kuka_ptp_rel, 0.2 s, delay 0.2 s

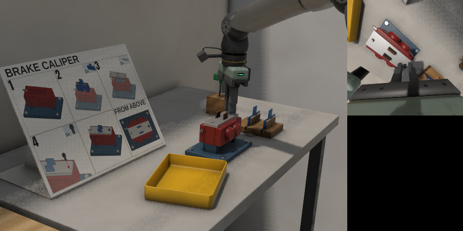R joints 19 25 0 90 0 65 113, 543 -180 109, 0 0 -100, 73 -68 0, 16. Torso joints 419. Camera -61 1075 524, 51 -81 -31, -84 -54 4

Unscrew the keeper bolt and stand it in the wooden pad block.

PTP_REL {A1 -1.76, A2 0.16, A3 -2.45, A4 -0.02, A5 1.29, A6 0.05, A7 21.76}
GRIP(0.4)
